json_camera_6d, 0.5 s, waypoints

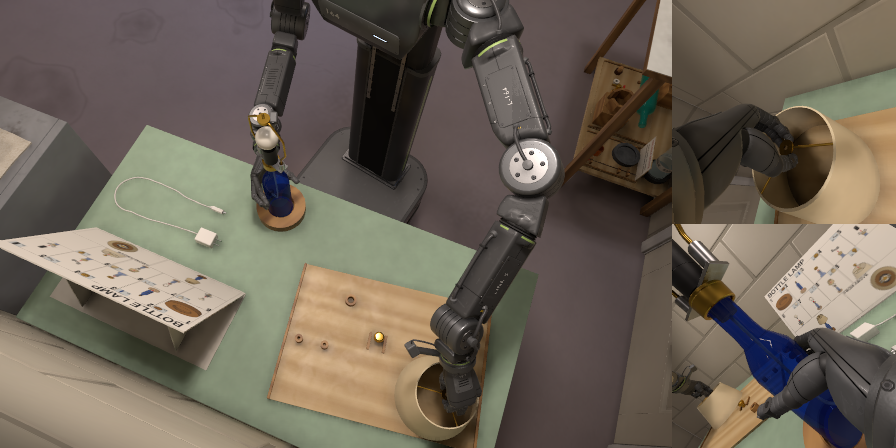R -129 -76 1109, 67 71 -22, -74 60 -30, 76, tips 12 -5 104, 18 84 106, 3 83 105, -11 84 102, -24 83 89. L 219 336 950, -3 39 92, -29 -89 36, 14, tips 13 -27 104, 20 -53 105, 5 -54 105, -8 -35 50, -18 -33 46. Base. Camera 1126, 2 -39 -92
{"right": {"position": [-0.129, -0.076, 1.109], "rotation": [0.081, -0.366, -0.927, -0.739, 0.602, -0.302], "gripper": 0.076, "thumb": [0.012, -0.005, 0.104], "index": [0.018, 0.084, 0.106], "middle": [0.003, 0.083, 0.105], "ring": [-0.011, 0.084, 0.102], "little": [-0.024, 0.083, 0.089]}, "left": {"position": [0.219, 0.336, 0.950], "rotation": [-0.958, 0.255, -0.134, -0.287, -0.886, 0.365], "gripper": 0.014, "thumb": [0.013, -0.027, 0.104], "index": [0.020, -0.053, 0.105], "middle": [0.005, -0.054, 0.105], "ring": [-0.008, -0.035, 0.050], "little": [-0.018, -0.033, 0.046]}, "base": [0.000, 0.000, 0.000]}

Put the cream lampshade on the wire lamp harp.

{"right": {"position": [-0.129, -0.076, 1.109], "rotation": [0.079, -0.369, -0.926, -0.739, 0.602, -0.303], "gripper": 0.077, "thumb": [0.012, -0.006, 0.105], "index": [0.018, 0.084, 0.106], "middle": [0.003, 0.083, 0.105], "ring": [-0.011, 0.084, 0.102], "little": [-0.024, 0.084, 0.088]}, "left": {"position": [0.240, 0.300, 0.802], "rotation": [-0.987, 0.139, -0.086, -0.162, -0.912, 0.377], "gripper": 0.010, "thumb": [0.013, -0.028, 0.104], "index": [0.020, -0.052, 0.106], "middle": [0.005, -0.052, 0.105], "ring": [-0.008, -0.035, 0.051], "little": [-0.018, -0.033, 0.046]}, "base": [0.000, 0.000, 0.000]}
